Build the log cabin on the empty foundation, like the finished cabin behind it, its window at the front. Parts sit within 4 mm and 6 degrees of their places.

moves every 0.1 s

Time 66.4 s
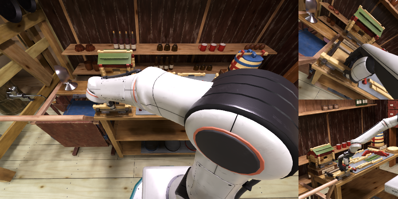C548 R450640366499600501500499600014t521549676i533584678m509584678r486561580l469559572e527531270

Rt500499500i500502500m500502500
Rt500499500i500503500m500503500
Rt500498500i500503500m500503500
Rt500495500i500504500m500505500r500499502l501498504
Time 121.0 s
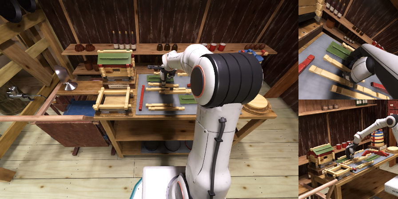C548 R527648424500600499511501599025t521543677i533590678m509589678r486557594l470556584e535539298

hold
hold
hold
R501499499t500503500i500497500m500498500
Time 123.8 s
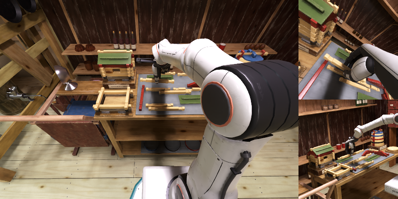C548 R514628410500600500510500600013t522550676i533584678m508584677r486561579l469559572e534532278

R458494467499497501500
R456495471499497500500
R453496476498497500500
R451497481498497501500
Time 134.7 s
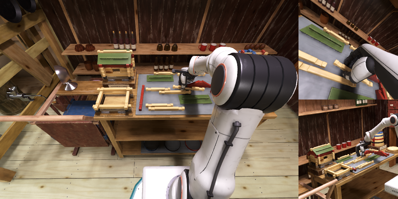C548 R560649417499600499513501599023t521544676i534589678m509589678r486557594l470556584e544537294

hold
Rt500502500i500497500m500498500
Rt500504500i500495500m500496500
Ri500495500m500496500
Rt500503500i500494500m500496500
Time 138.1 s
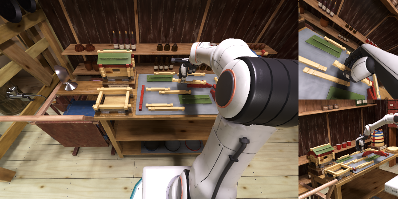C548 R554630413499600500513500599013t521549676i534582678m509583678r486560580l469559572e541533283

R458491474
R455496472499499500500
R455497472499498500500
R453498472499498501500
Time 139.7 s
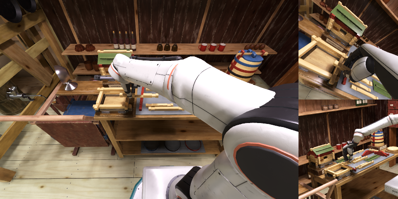C548 R471626375500600500504500600013t522548676i534582678m509583678r486561579l469559572e536530264

R448499485499498501500
R450499487
R450498487
R452499488500499501500
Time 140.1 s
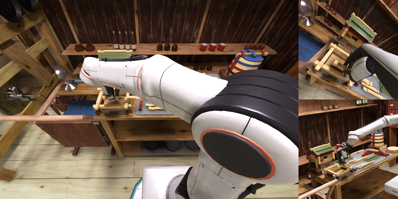C548 R449625369500600500503500600013t522548676i534582678m509583678r486561579l469559572e527531270

R458502490
R471506493
R483509495
R493506498
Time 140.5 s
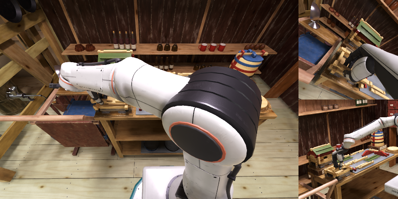C548 R435628366500600500502500600013t522548676i534582678m509583678r486561579l469559572e519533274

R499501499500499501500
R502499500
hold
hold
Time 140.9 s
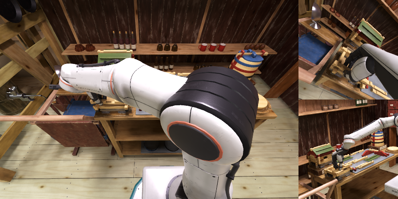C548 R434629366500600500501500600013t522548676i534582678m509583678r486561579l469559572e519533274

R501499499500500501500
R501501500
R502504500500500499500
R502506500
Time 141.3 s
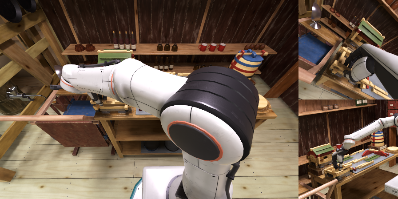C548 R434629366499600500501500600013t522548676i534582678m509583678r486561579l469559572e519533275

R501508500
R501508500
R501508500
R501505499
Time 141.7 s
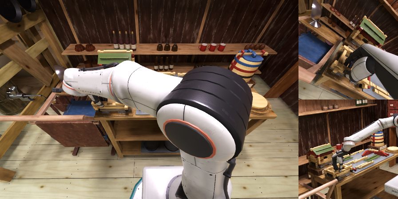C548 R435633366500600500501500600013t522548676i534582678m509583678r486561579l469559572e518534275

hold
hold
hold
R501500499501499500500t502509497i499495498m500496498
Rt500499500i500499500m500499500
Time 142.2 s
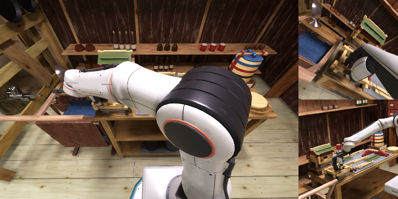C548 R435634366500600500501500600013t522548676i534582678m509583677r486561579l469559572e518534275

R500499499501500499500i500501500m500501500
Rt500499500i500502500m500502500
Rt500499500i500502500m500502500
Rt500498500i500503500m500503500
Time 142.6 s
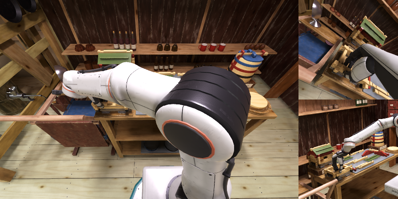C548 R435634366501600501501499600017t521546677i534584678m509585678r486561579l469559572e517534275

Rt500495500i500506500m500505500r500500504l501498505
Rt500497500m500505500r500498505l500498504
R502499500t500498500r500497510l501497508
R503499500l500499504
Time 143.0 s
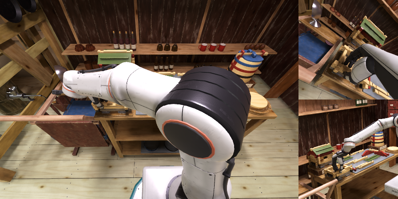C548 R435634366501600501501499600027t521542677i534590678m509590678r486558585l469557577e518534275

Rr500500505
R501499500r500500503l501500502
Rr500500503l501500502
Rl500500502
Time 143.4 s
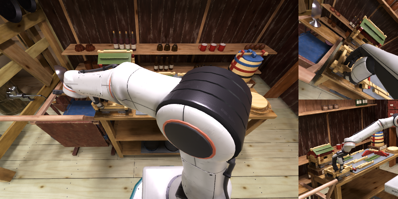C548 R435634366501600501501499600027t521542677i534590678m509591678r486558592l470556581e518534275

R501493499t500495500i500505500m500505500r500499502l500500503
R502482499t500489500i500511500m500511500
R509473503t500485500i500515500m500515500
R521470510
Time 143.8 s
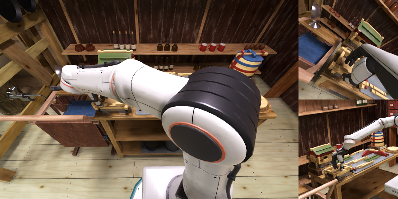C548 R437627367501600501501499600048t521532677i534601678m509601678r486557594l469556584e520533274

R533476516
R544487522
R549498525
R550504526500500500500
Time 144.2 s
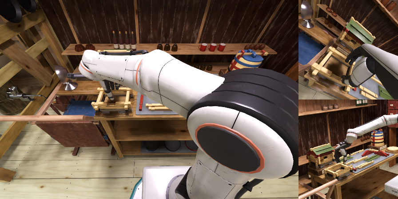C548 R454621375501600501500499600059t521526677i534606678m509607678r486557594l469556584e528531270

R548506527500500500500
R548506528
R546506529
R546506531
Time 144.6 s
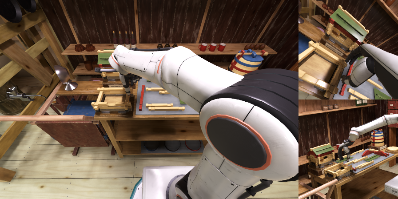C548 R474624387500600500500500600059t521526677i534606678m509607678r486557594l469556584e532531271

R546507533
R543506534501500500500
R542506537
R540506538
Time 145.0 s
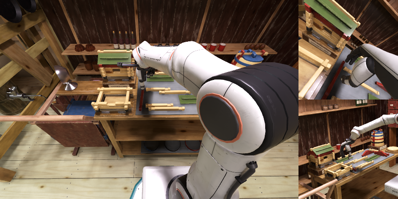C548 R493627403500600500500500600059t521526677i534606678m509607678r486557594l469556584e532532277

R538507540500500499500
R536506542
R534506543
R532506544
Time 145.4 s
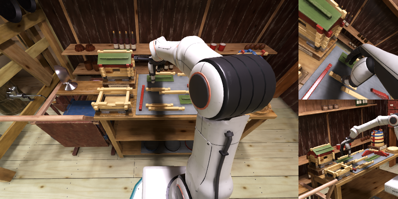C548 R509631421500600498499502600059t521526677i534606678m509607678r486557594l469556584e532536291

R530506545
R529507546501500500500
R528507548
R526506548
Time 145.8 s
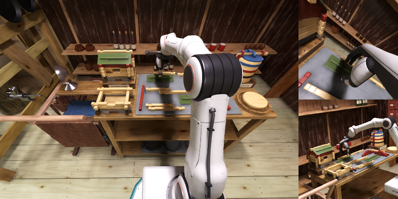C548 R522634441500600498499502600059t521526677i534606678m509607678r486557594l469556584e534545309

R523506546
R521507542
R517509534
R510511523
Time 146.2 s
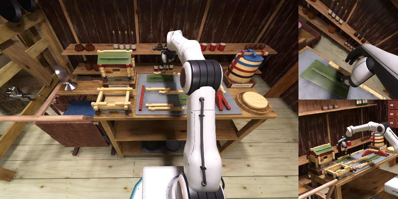C548 R531637459500600497499503600059t521526677i534606678m509607678r486557594l469556584e538558325

R505509513
R501504505
hold
hold
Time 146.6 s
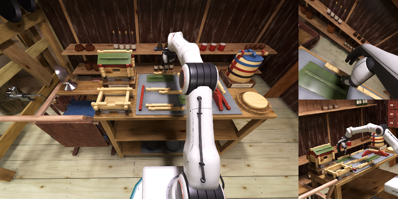C548 R533640463500600498499502600059t521526677i534606678m509607678r486557594l469556584e538562328

hold
hold
hold
R499499499
hold
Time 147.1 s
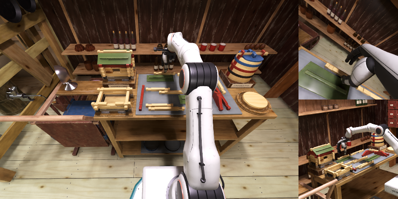C548 R532640463500600499499501600059t521526677i534606678m509607678r486557594l469556584e538562328

R499499499
hold
hold
R501503500
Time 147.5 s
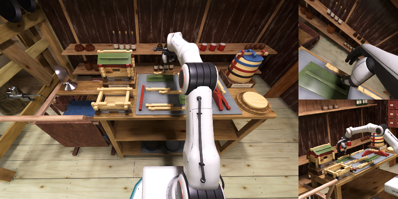C548 R532640463500600499499501600059t521526677i534606678m509607678r486557594l469556584e538562328

R501508500
R500510499
R500509499
R500508499
